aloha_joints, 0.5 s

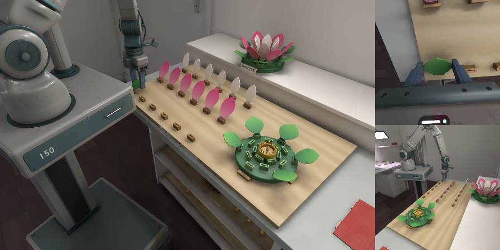R joints -84 43 19 124 -35 21 56, -16 391 52, -1 -5 -100, 97 -23 0, 57. Torso joints 572. Base. Camera 689 -186 549, -48 61 -63, 79 61 -2
[-1.470, 0.752, 0.331, 2.156, -0.613, 0.369, 0.970, 0.52, 0.572, 0.000, 0.000, 0.000]

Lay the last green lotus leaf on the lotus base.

[-1.335, 0.578, 0.411, 2.208, -0.450, 0.473, 0.989, 0.48, 0.572, 0.000, 0.000, 0.000]
